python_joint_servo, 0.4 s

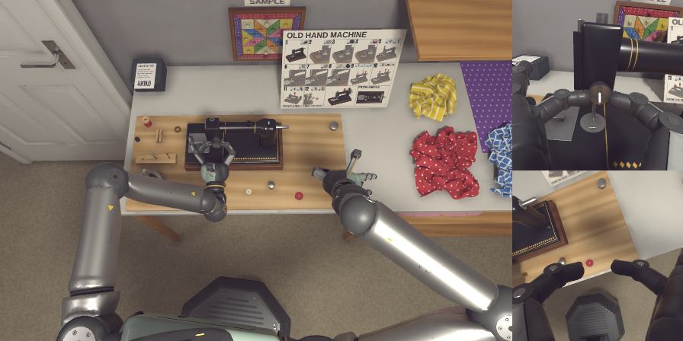R joints 139 57 -116 129 -75 -3 -101, 541 -270 307, 57 0 -82, -13 -99 -9, 28, tips 0 -24 129, 23 99 133, 0 22 131, -23 101 131. L joints 92 15 -134 102 -27 -100 -110, 669 106 146, 99 16 5, 16 -99 1, 18, tips 0 21 129, 23 -78 145, 0 -15 131, -23 -85 143. Torso joints 695. Base. Camera 205 -100 1199, 34 5 -94, 12 -99 -1
right.servo_j([2.426, 0.996, -2.025, 2.244, -1.302, -0.045, -1.769])
right.gripper.move(0.028)
right.move_thumb(0.000, -0.024, 0.129)
right.move_index(0.023, 0.099, 0.133)
right.move_middle(0.000, 0.022, 0.131)
right.move_ring(-0.023, 0.101, 0.131)
left.servo_j([1.608, 0.255, -2.336, 1.788, -0.465, -1.748, -1.916])
left.gripper.move(0.018)
left.move_thumb(0.000, 0.021, 0.129)
left.move_index(0.023, -0.078, 0.145)
left.move_middle(0.000, -0.015, 0.131)
left.move_ring(-0.023, -0.085, 0.143)
torso.move(0.695)
base.move(0.000, 0.000, 0.000)

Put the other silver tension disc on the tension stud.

right.move_index(0.023, 0.103, 0.129)
right.move_middle(0.000, 0.021, 0.131)
right.move_ring(-0.023, 0.103, 0.129)
left.gripper.move(0.022)
left.move_thumb(0.000, 0.023, 0.129)
left.move_index(0.023, -0.079, 0.144)
left.move_middle(0.000, -0.017, 0.131)
